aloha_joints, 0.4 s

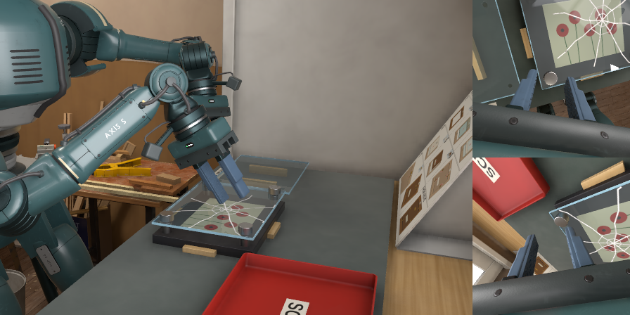R joints 45 17 -35 102 27 -99 150, 558 -108 130, 51 11 -85, -82 36 -44, 40. L joints 76 50 -79 122 72 -77 -133, 436 129 126, 28 -23 -93, -42 -90 10, 40. Torso joints 418. Base. Camera 810 -882 431, -29 91 -28, 95 31 2
[1.328, 0.866, -1.373, 2.124, 1.248, -1.344, -2.313, 0.36, 0.784, 0.295, -0.616, 1.782, 0.479, -1.731, 2.626, 0.37, 0.418, 0.000, 0.000, 0.000]

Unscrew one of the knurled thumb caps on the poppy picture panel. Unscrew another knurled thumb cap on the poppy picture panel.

[1.423, 0.679, -1.450, 1.909, 1.460, -1.597, -2.624, 0.36, 1.065, 0.075, -0.632, 1.162, 0.644, -1.956, 2.625, 0.37, 0.419, 0.000, 0.000, 0.000]
